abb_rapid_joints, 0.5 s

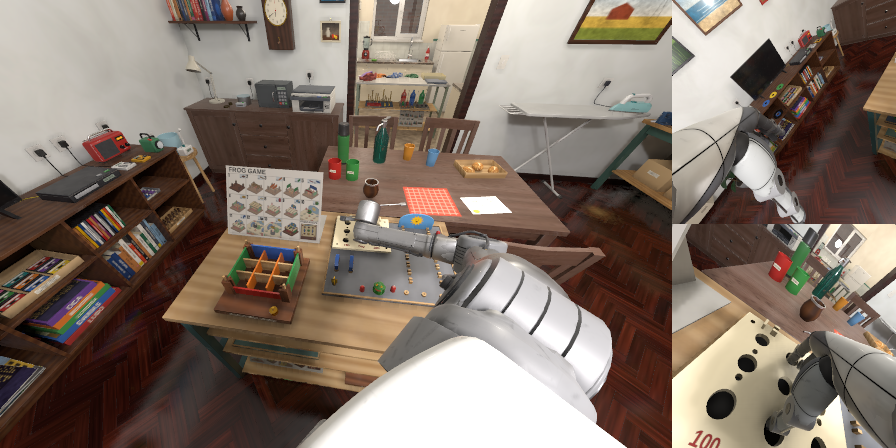R joints 7 57 -25 92 19 -67 81, 558 -604 36, 0 0 -100, 62 -79 0, 49, tips 11 5 134, 17 95 136, 7 47 71, -11 39 68. L joints 119 129 -87 133 -86 84 -137, 353 418 492, -1 0 -100, -97 -26 1, 104, tips 9 10 133, 25 -112 135, 6 -113 135, -11 -113 131. Torso joints 794. Base. Head -42 42. Camera 115 -56 719, 55 -50 -67, -67 -74 0
T_ROB_R: MoveAbsJ [7.4,57.3,-24.6,92.2,18.6,-67.5,81.1], vmax, fine, tool0;
T_ROB_R: g_MoveTo 49.3;
T_ROB_R: Set_thumb [11.2,5.5,134.1];
T_ROB_R: Set_index [16.7,95.0,136.0];
T_ROB_R: Set_middle [6.7,46.9,71.3];
T_ROB_R: Set_ring [-11.2,39.4,67.6];
T_ROB_L: MoveAbsJ [119.2,128.6,-87.2,132.5,-85.6,84.3,-137.2], vmax, fine, tool0;
T_ROB_L: g_MoveTo 103.7;
T_ROB_L: Set_thumb [8.8,9.9,133.1];
T_ROB_L: Set_index [24.9,-112.5,134.8];
T_ROB_L: Set_middle [6.5,-112.6,135.3];
T_ROB_L: Set_ring [-11.4,-113.2,131.3];
Set_torso [793.6];
Set_base [0.0,0.0,0.0];
Set_head [-42.0,42.1];

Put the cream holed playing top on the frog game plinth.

T_ROB_R: MoveAbsJ [7.1,58.4,-23.5,94.3,19.5,-69.1,80.9], vmax, fine, tool0;
T_ROB_R: g_MoveTo 34.7;
T_ROB_R: Set_thumb [12.7,32.6,131.9];
T_ROB_R: Set_index [17.8,70.0,134.1];
T_ROB_R: Set_middle [6.6,46.9,71.2];
T_ROB_R: Set_ring [-11.2,39.1,67.9];
T_ROB_L: MoveAbsJ [119.2,128.7,-87.2,132.5,-85.6,84.3,-137.3], vmax, fine, tool0;
